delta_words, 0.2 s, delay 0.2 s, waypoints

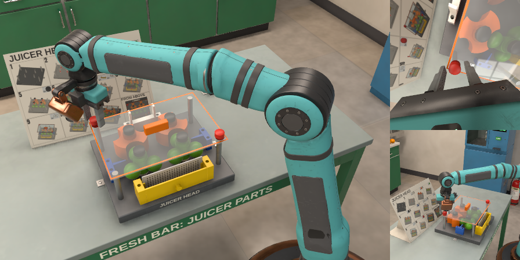R -297 724 826, 0 100 0, 83 0 -56, 43. Base. Camera 884, -1 68 73, 100 1 0

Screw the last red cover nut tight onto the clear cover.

R away 1 ccw 55 B500500500
